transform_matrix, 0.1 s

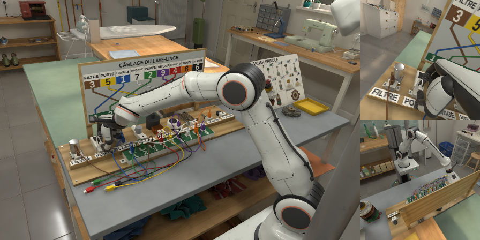R 742 322 43, 9 24 -97, 99 -15 6, 2, tips 21 49 154, 26 80 157, 9 65 88, -14 61 79, -31 60 72. Base. Camera -167 578 727, 70 -50 -51, -55 -83 6
matrix: 0.129 0.988 0.090 0.742 0.959 -0.147 0.241 0.322 0.251 0.055 -0.966 0.043; gripper: 0.002; thumb: 0.021 0.049 0.154; index: 0.026 0.080 0.157; middle: 0.009 0.065 0.088; ring: -0.014 0.061 0.079; little: -0.031 0.060 0.072
base: 0.000 0.000 0.000

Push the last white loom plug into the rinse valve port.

matrix: 0.132 0.987 0.086 0.742 0.958 -0.149 0.244 0.323 0.254 0.051 -0.966 0.035; gripper: 0.000; thumb: 0.028 0.076 0.141; index: 0.031 0.056 0.142; middle: 0.009 0.064 0.089; ring: -0.015 0.062 0.079
